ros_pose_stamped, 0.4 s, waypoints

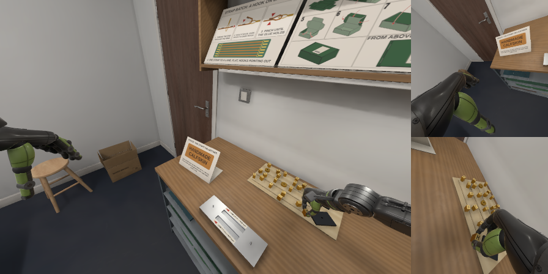R 436 -410 85, -6 1 -100, 99 -13 -6, 5, tips 16 31 124, 16 59 125, 7 44 64, -10 41 57, -22 41 52. L 350 351 385, 0 0 -100, -100 0 0, 96, tips 15 12 123, 21 -106 124, 4 -106 125, -13 -107 122, -28 -104 102. Base. Head 0 30. Camera 111 -1 617, 86 0 -51, -1 -100 0
right_pose: {position: {x: 0.4365, y: -0.4102, z: 0.0847}, orientation: {x: -0.750, y: -0.660, z: 0.018, w: 0.022}}
right_gripper: {position: 0.0054}
right_thumb: {thumb_x: 0.0158, thumb_y: 0.0310, thumb_z: 0.1244}
right_index: {index_x: 0.0157, index_y: 0.0591, index_z: 0.1253}
right_middle: {middle_x: 0.0066, middle_y: 0.0438, middle_z: 0.0641}
right_ring: {ring_x: -0.0100, ring_y: 0.0414, ring_z: 0.0570}
right_little: {little_x: -0.0216, little_y: 0.0411, little_z: 0.0516}
left_pose: {position: {x: 0.3498, y: 0.3510, z: 0.3848}, orientation: {x: 0.707, y: -0.707, z: -0.001, w: 0.001}}
left_gripper: {position: 0.0960}
left_thumb: {thumb_x: 0.0151, thumb_y: 0.0120, thumb_z: 0.1231}
left_index: {index_x: 0.0211, index_y: -0.1057, index_z: 0.1242}
left_middle: {middle_x: 0.0040, middle_y: -0.1062, middle_z: 0.1253}
left_ring: {ring_x: -0.0125, ring_y: -0.1069, ring_z: 0.1215}
left_little: {little_x: -0.0281, little_y: -0.1044, little_z: 0.1022}
base: {forward: 0.0000, left: 0.0000, turn_left: 0.000}
head: {pan: -0.006, tilt: 0.529}

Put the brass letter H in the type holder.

right_pose: {position: {x: 0.4218, y: -0.2986, z: 0.0837}, orientation: {x: -0.840, y: -0.540, z: 0.024, w: 0.041}}
right_gripper: {position: 0.0000}
right_thumb: {thumb_x: 0.0172, thumb_y: 0.0421, thumb_z: 0.1214}
right_index: {index_x: 0.0178, index_y: 0.0483, index_z: 0.1222}
right_middle: {middle_x: 0.0066, middle_y: 0.0449, middle_z: 0.0623}
right_ring: {ring_x: -0.0101, ring_y: 0.0415, ring_z: 0.0569}
right_little: {little_x: -0.0216, little_y: 0.0420, little_z: 0.0507}
left_pose: {position: {x: 0.3501, y: 0.3516, z: 0.3845}, orientation: {x: 0.707, y: -0.707, z: 0.000, w: 0.001}}
base: {forward: 0.0002, left: -0.0001, turn_left: 0.000}
